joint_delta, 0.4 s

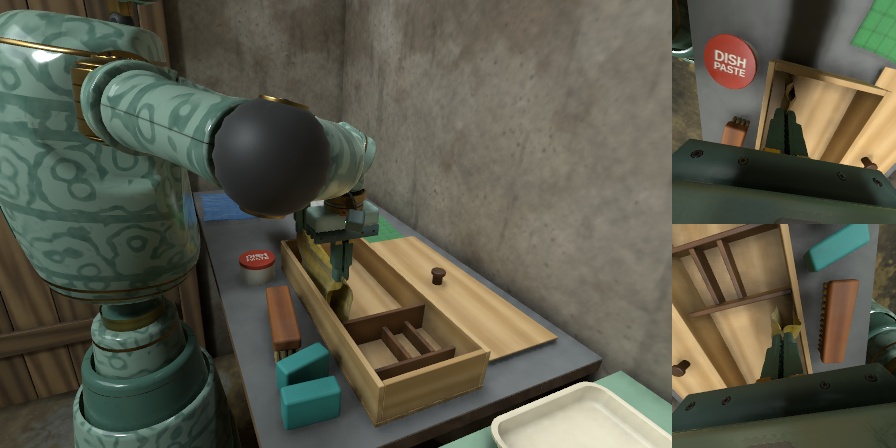R joints 93 73 -100 130 109 -96 -2, 358 -306 927, 0 0 -100, -100 1 0, 3. L joints 78 -4 -84 94 112 -121 46, 361 -98 927, 0 -1 -100, 100 -1 0, 3. Torso joints 326. Base. Camera 108 -826 1263, 38 84 -39, 91 -40 3

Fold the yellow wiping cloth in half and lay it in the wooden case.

R482483499470480519482503 L482500503472475508465503
